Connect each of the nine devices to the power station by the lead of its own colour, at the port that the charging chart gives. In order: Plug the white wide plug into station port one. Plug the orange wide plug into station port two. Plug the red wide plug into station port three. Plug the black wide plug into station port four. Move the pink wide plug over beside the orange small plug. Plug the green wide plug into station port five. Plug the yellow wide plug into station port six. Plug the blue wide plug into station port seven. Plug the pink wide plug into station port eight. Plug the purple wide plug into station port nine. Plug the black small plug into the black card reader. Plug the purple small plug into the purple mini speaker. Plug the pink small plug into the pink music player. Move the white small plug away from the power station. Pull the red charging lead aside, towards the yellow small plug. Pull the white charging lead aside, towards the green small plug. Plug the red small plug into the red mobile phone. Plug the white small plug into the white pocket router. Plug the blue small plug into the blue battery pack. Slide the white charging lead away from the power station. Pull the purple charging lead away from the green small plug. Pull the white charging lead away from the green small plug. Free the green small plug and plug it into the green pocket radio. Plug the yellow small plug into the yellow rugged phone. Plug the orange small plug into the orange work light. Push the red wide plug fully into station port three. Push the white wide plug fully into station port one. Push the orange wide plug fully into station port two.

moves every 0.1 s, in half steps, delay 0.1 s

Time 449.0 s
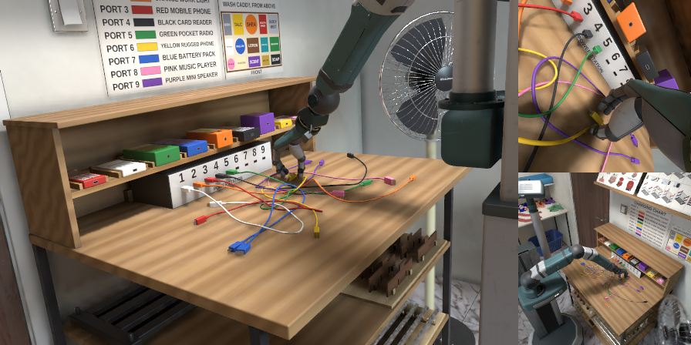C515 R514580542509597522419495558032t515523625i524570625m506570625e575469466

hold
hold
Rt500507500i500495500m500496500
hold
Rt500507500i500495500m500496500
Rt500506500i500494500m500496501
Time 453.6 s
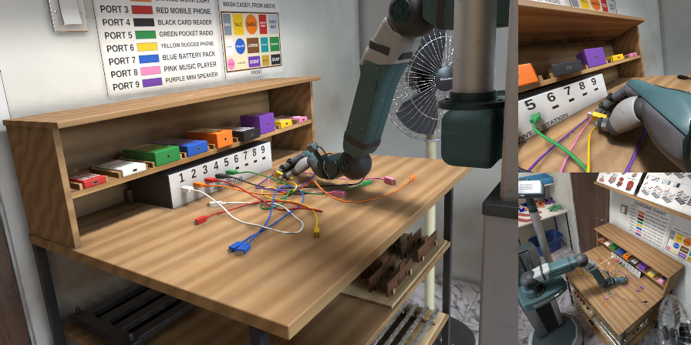C515 R508580543415547525515476596005t513538624i524556626m506559626e573487471

hold
hold
hold
hold
hold
hold
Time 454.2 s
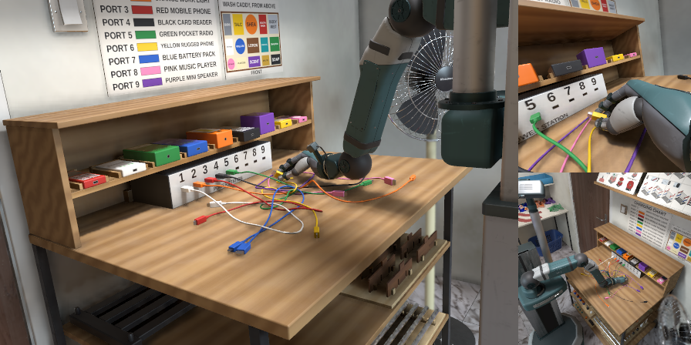C515 R508580543415547525515476596004t513538624i524556626m506559626e573487471

hold
hold
hold
hold
hold
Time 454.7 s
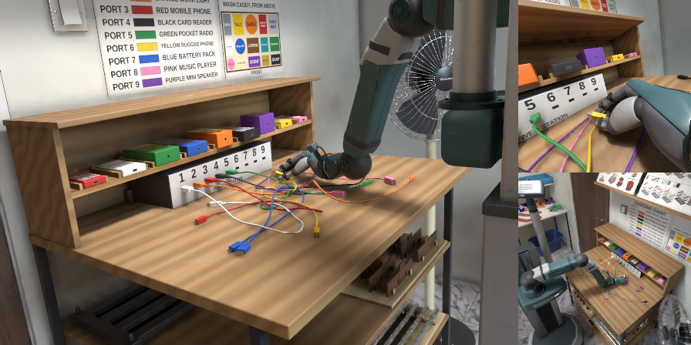C515 R508580543415547525515476596005t513538624i524557626m506559626e573487471

hold
hold
hold
hold
hold
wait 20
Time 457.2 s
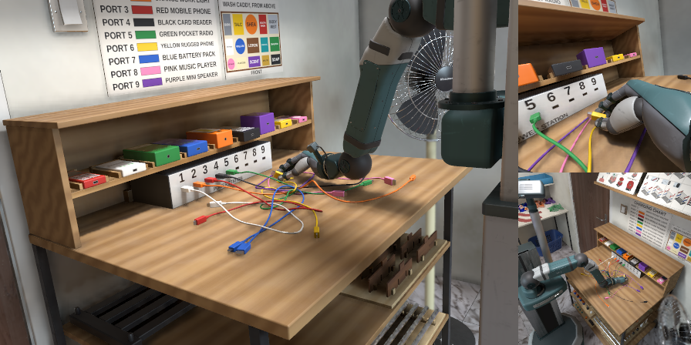C515 R508580543415547525515476596005t513538624i524557626m506560626e573487471

hold
hold
hold
hold
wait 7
R508488502t503513496i498492497m500492496
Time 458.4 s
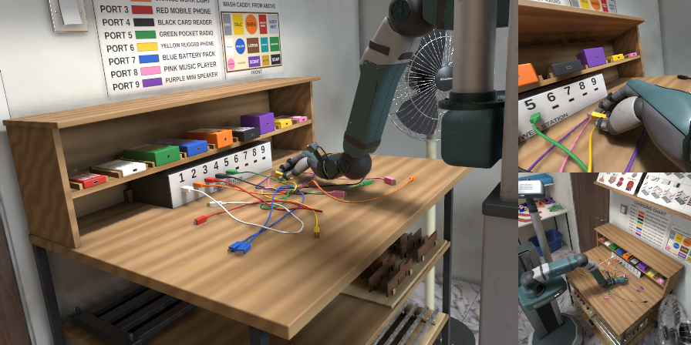C515 R508580543415547525515476596005t513538624i524557626m506560626e573487471

R520474503500502500500t503514496i498491497
R537464509500506500500
R550466516500508500500
R560476522500510500500
R567488528500512500500
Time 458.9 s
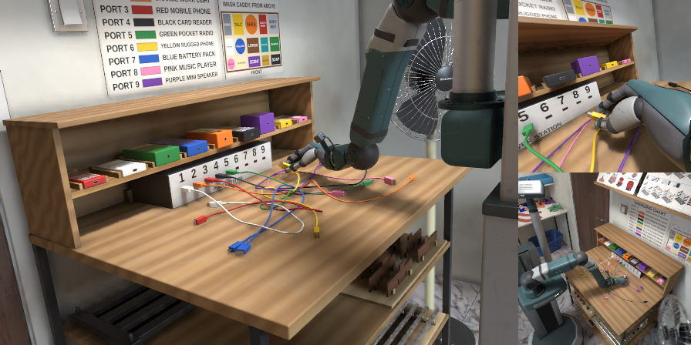C515 R516574545417547529519476595005t514538625i524556626m507559626e578478473

R571496529500512500500
R573496531500512500500
R571496529500512500500
R562498525500512500500
R535504510500506500500
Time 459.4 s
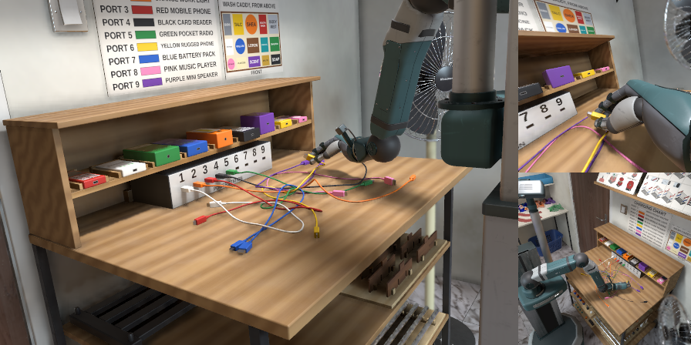C515 R534573553420547538530476593005t514538625i524556626m507559626e586476477

R499508494500500500500
R467512476500494500500
R444514468500490500500
R434514466500488500500
R432514468502488500500
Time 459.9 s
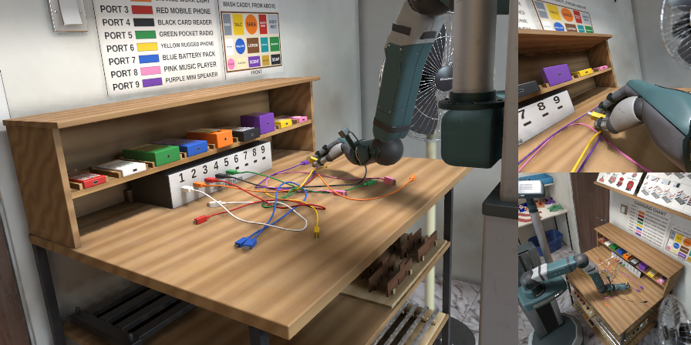C515 R529575549419547535526476594005t514538625i524556626m507559626e582479475

R435514470500488500500
R440514478500490500500
R444512487500492500500
R450512493500492500500
R462508497
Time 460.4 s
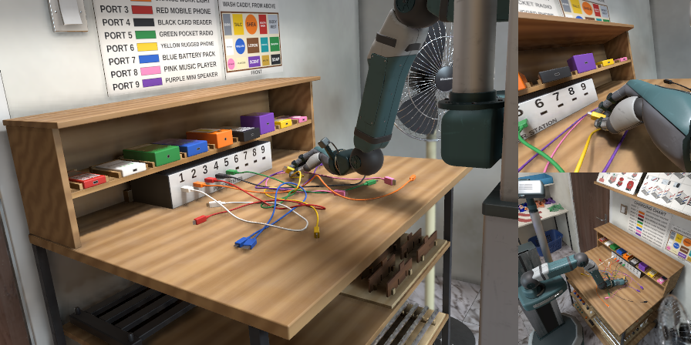C515 R513579543416547527517476596005t514538625i524556626m507559626e575484472

R472508498500496500500
R486504499
hold
R500500498
hold
hold
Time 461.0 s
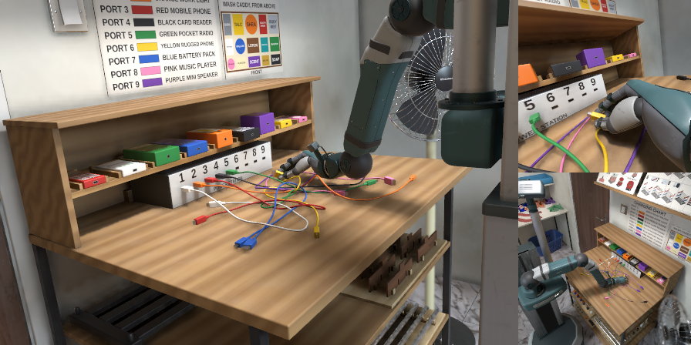C515 R508580543415547525515476596005t514538625i524556626m507559626e574486471

R500500500
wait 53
Ri498492497
Rt502510497i499495498m499495498
Rt502501499i499501499m499500499
Rt501494499i500506499m500503499
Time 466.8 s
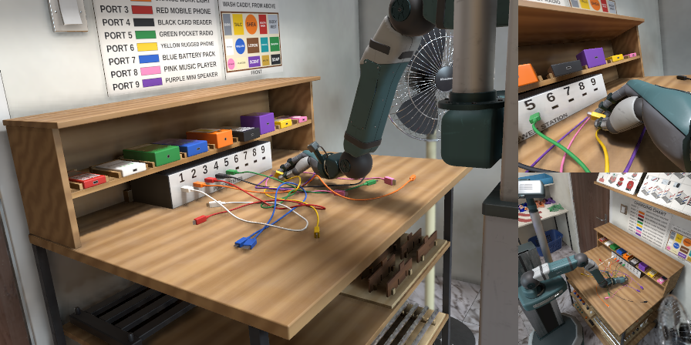C515 R508580543415547525515476596006t514537625i524557626m506559626e574486471

Rt501493499m500503499
Ri500505500m500503500
Ri500502500
Rt500499500
hold
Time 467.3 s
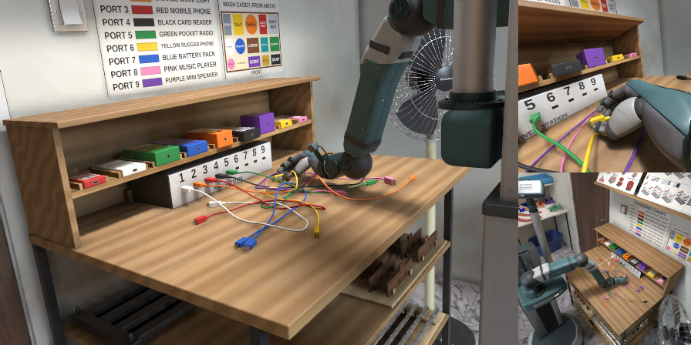C515 R508580543415547525515476596017t515531624i524563625m506563625e574486471

R499500504502498492500
R497502505503498486500t500504500i500496500m500495500
R497500505503498488500
R500500502i500496500m500495500
Rt499503500i500496500m500499499
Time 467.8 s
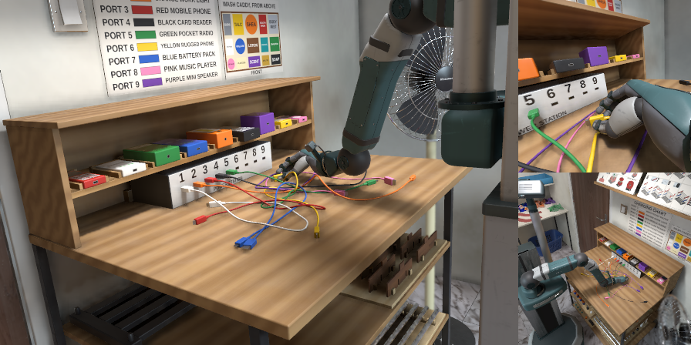C515 R508581544418553524512474596011t516534624i524559625m506559626e574485471

Rt499498500i500496500
Ri500495500
Rt500503499i499499499m500498499
Rt500510497i499497498m500495498
Rt501516495i498494497m499492497
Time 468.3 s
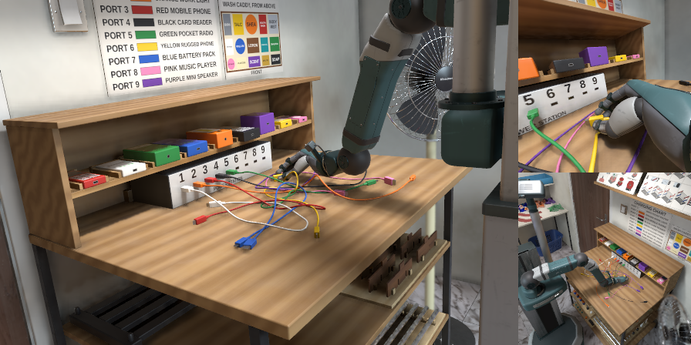C515 R508581544419553524512474596008t516534624i524556625m506558624e574485471

Rt501512496i499495498m499494498
R500496500t501511497
R500472500
R500448500
R500458500
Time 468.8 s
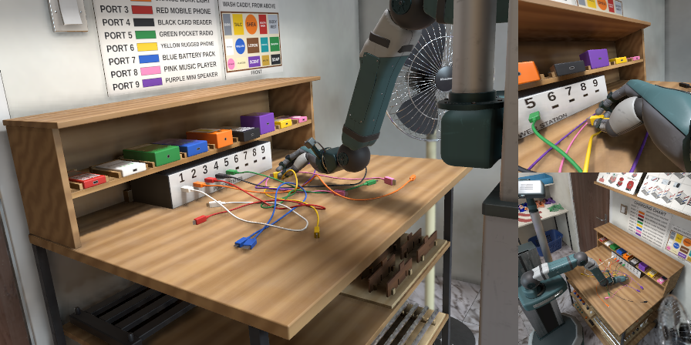C515 R508575544418552525512474596001t517539623i523554624m506557624e574480470

R500484498
hold
hold
hold
hold
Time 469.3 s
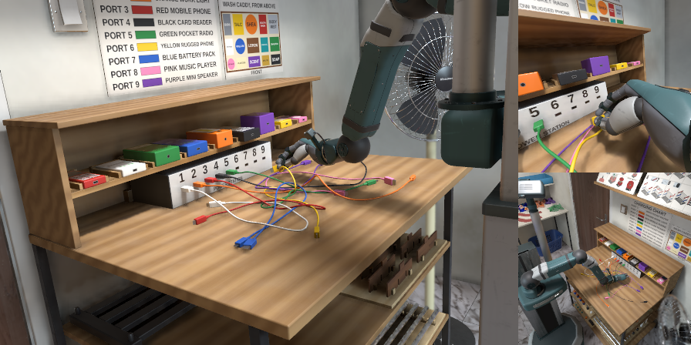C515 R508573544419553524512474596000t517540623i523553624m506557624e574478470

hold
hold
Ri499497500
hold
Rm500495498
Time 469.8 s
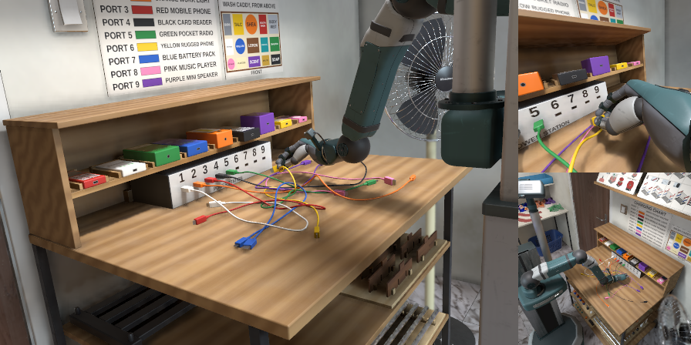C515 R508573544418553524512474596000t517540623i523553624m506557624e574478470

Rt499507498
R500494500
R500472500
R500450500
R500438500
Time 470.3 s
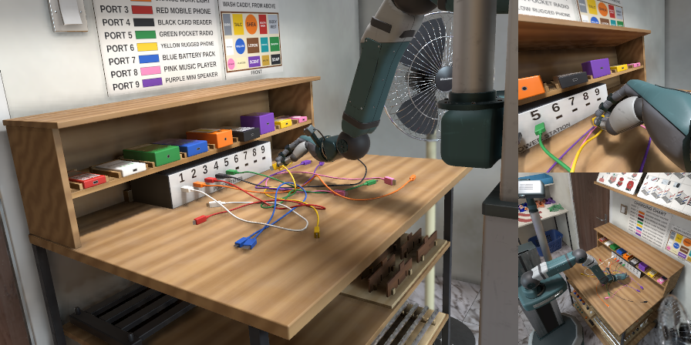C515 R508570544418553524512474596000t517539623i523553625m506557624e575477470

R500444500t500509497i500497499m500494498
R500466500
hold
hold
hold
hold
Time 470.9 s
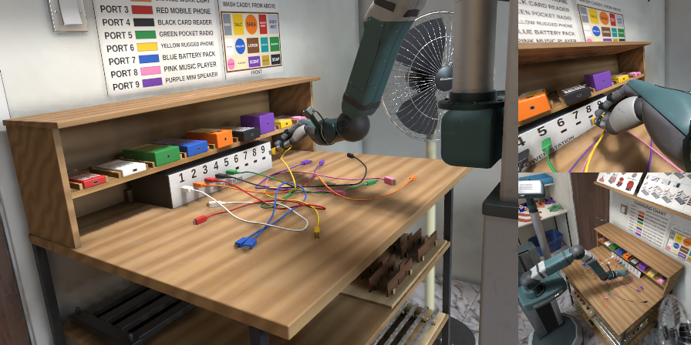C515 R508561544419553524512474596000t517540623i523553625m506557625e576468468

B498500500
B489500500
B475500501
R497498497500500500500 B463500501
B461500501
R502500500 B470500501
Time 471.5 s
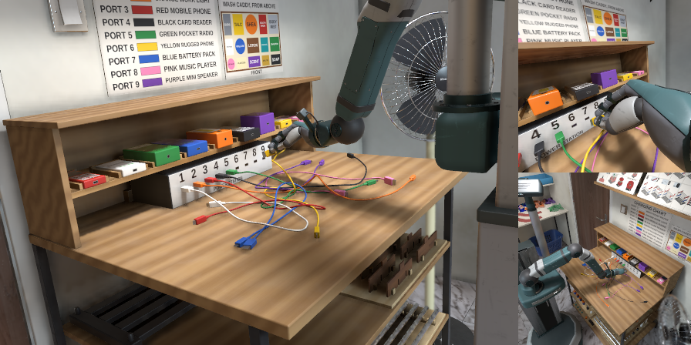C515 R500561535418553524512474596000t517540623i523553625m506557625e568468457

hold
hold
hold
hold
hold
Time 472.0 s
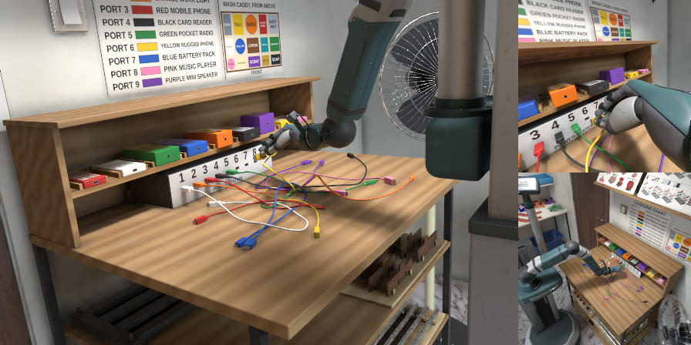C515 R497561531418553524512474596000t517540623i523553625m506557625e566468454

hold
R502500500498500501500
R500502502490504508500
R499506504478508515500
R498512508464514524500
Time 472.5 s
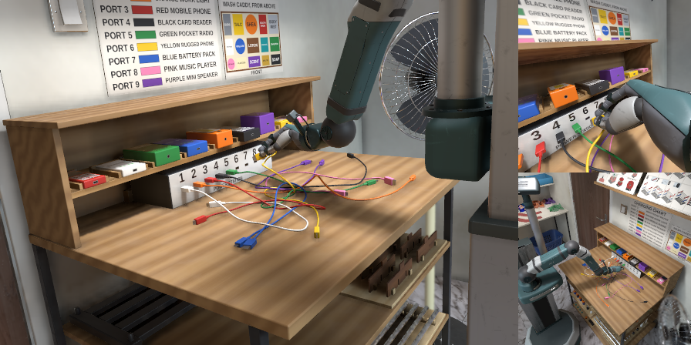C515 R497561530417551523513477596000t517540623i523553625m506557625e566468454

R498516508454518530500
R498518508449522533500
R498516508447524533500t499510496i499496498
R498516510447526533500t499511496i499495498m500493497
R498516508450528531500t499513495i499494498m500492497
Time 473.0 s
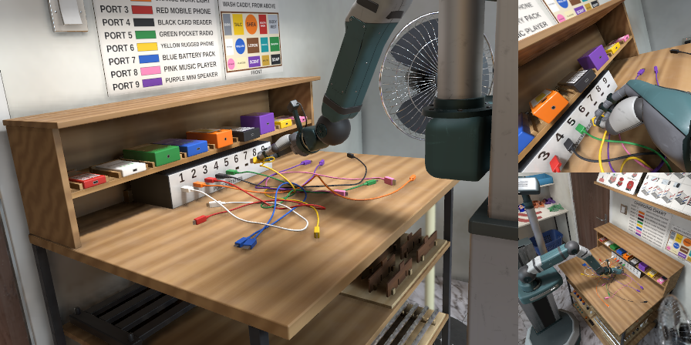C515 R496564532409537520529522593000t517540623i523552624m506557625e566469455

R498516508450530531500t499514495
R498516508450532529500m500491496
R496516507450534529500
R494516507453534526500
R487514511462530520500t499515494i498494497
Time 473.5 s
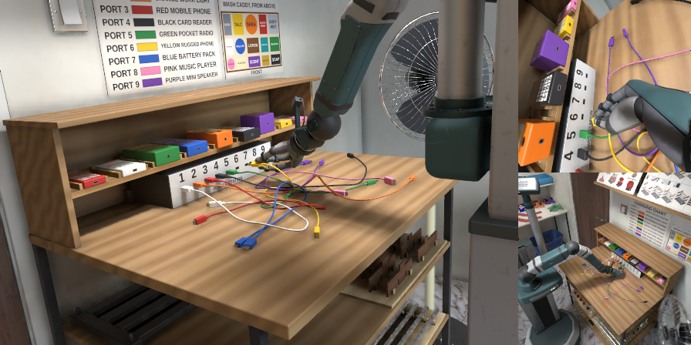C515 R494569535409521535539572557000t517540623i524551624m506556625e564470454

R481516518472522514500
R479516520486512507500t499513495i498495498
R479512518495504503500t499510497i499497499m499493497
R488506509
hold
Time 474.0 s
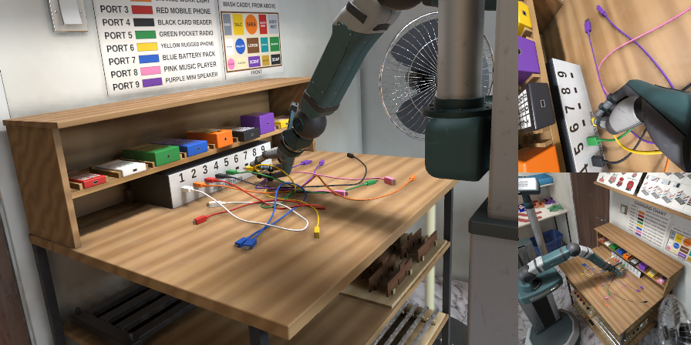C515 R490572539412520543538584539000t517540624i523552624m506556625e562476455

hold
hold
hold
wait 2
R491498510503500503500
R485498519506500508500
